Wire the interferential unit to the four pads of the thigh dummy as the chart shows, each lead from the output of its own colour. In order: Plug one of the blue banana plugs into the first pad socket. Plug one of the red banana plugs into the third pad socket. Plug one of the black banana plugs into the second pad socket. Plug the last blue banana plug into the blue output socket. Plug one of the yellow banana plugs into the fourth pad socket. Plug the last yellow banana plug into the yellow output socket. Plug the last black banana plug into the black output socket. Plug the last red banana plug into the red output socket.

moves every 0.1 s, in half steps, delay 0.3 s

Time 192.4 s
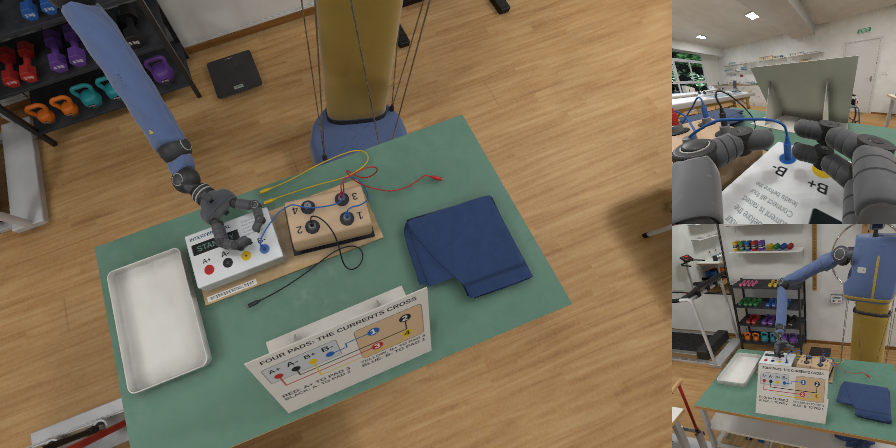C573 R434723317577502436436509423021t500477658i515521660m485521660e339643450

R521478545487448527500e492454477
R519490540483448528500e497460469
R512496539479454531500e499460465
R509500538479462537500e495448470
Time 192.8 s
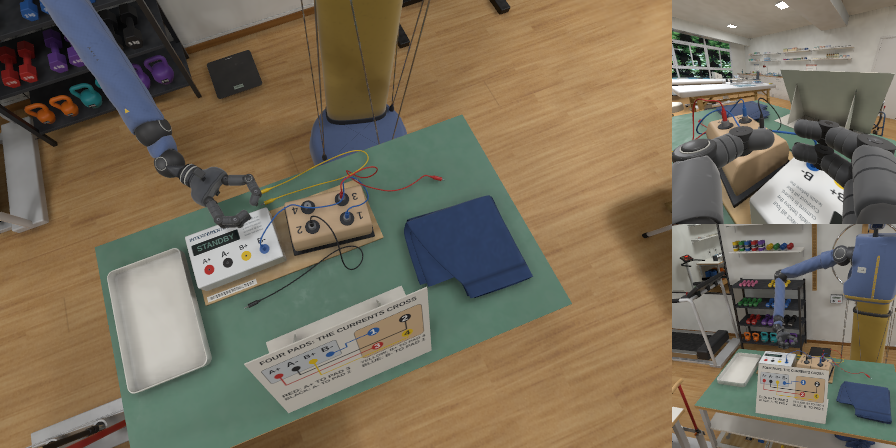C573 R437715330590511457457497410021t500477658i515521660m485521660e333629450

R504504538481470544500e492446482
R500508539483476555500e490444494
R495514539485482565500e489442496
R492518536490486569500e493456495
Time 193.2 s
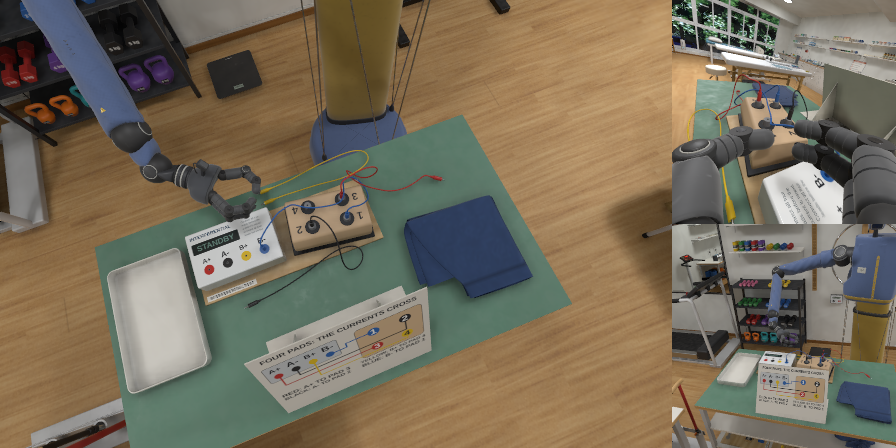C573 R439717338593530478486476404021t500477658i515521660m485521660e331618446

R491520533496490571500e500470485
R492524531500492571500
R492526527504492572500
R492530525510490573500
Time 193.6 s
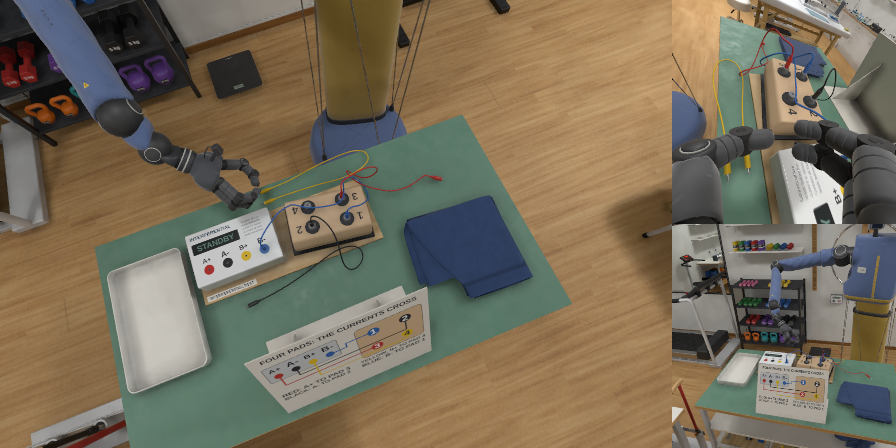C573 R437722346571568483508467406021t500477658i515521660m485521660e329608446

R492534525515490572500
R492546527515490570500
R493554529518490565500
R496552526514492542500
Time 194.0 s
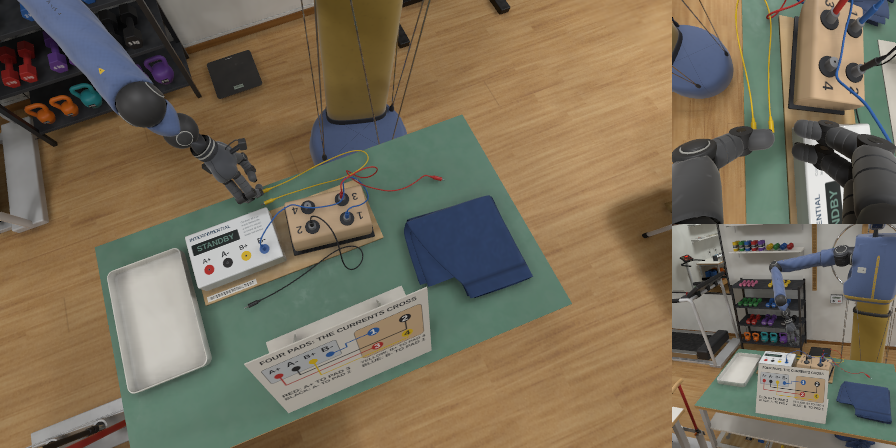C573 R433731353525596492529485405021t500477658i515521660m485521660e335611431

R499544519505496519500e531520459
R499526513e512508485
Re507506492
R503500503
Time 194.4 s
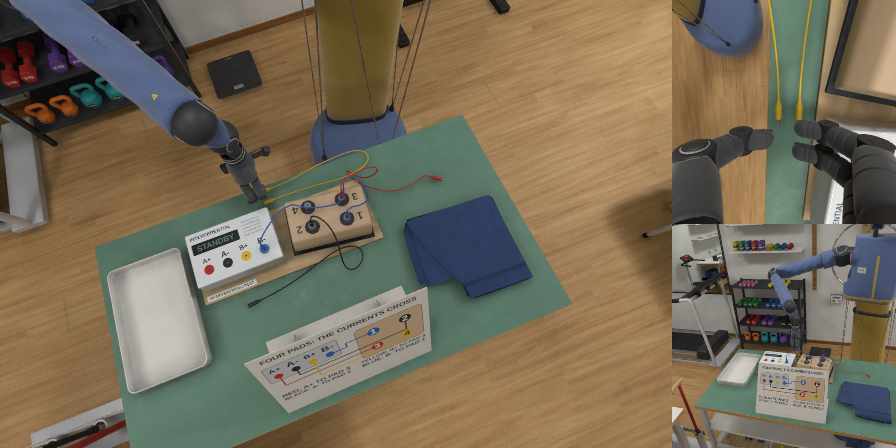C573 R431742357502600500535499406021t500477658i515521660m485521660e346618415

hold
hold
R504496501
hold
